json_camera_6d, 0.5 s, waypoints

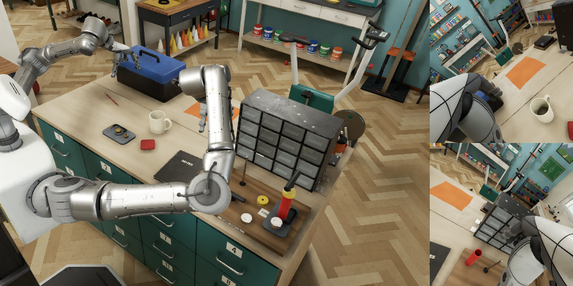R -9 -77 1131, -6 77 63, 68 -44 59, 104, tips 9 -10 133, 25 112 135, 7 113 135, -11 113 131. L -391 -318 1420, -6 77 63, -68 44 -59, 104, tips 9 10 133, 26 -112 135, 6 -113 135, -11 -44 72. Base. Camera 1026, 6 -77 -64
{"right": {"position": [-0.009, -0.077, 1.131], "rotation": [-0.732, -0.464, 0.500, 0.679, -0.437, 0.590], "gripper": 0.104, "thumb": [0.009, -0.010, 0.133], "index": [0.025, 0.112, 0.135], "middle": [0.007, 0.113, 0.135], "ring": [-0.011, 0.113, 0.131]}, "left": {"position": [-0.391, -0.318, 1.420], "rotation": [0.731, 0.464, -0.500, -0.680, 0.436, -0.590], "gripper": 0.104, "thumb": [0.009, 0.010, 0.133], "index": [0.026, -0.112, 0.135], "middle": [0.006, -0.113, 0.135], "ring": [-0.011, -0.044, 0.072]}, "base": [0.000, 0.000, 0.000]}

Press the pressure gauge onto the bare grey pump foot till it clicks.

{"right": {"position": [-0.006, -0.074, 1.129], "rotation": [-0.731, -0.466, 0.498, 0.680, -0.436, 0.590], "gripper": 0.104, "thumb": [0.009, -0.010, 0.133], "index": [0.025, 0.112, 0.135], "middle": [0.007, 0.113, 0.135], "ring": [-0.011, 0.113, 0.131]}, "left": {"position": [-0.388, -0.317, 1.417], "rotation": [0.731, 0.467, -0.498, -0.680, 0.436, -0.590], "gripper": 0.104, "thumb": [0.009, 0.010, 0.133], "index": [0.026, -0.112, 0.135], "middle": [0.006, -0.113, 0.135], "ring": [-0.011, -0.044, 0.072]}, "base": [0.002, -0.104, 0.047]}
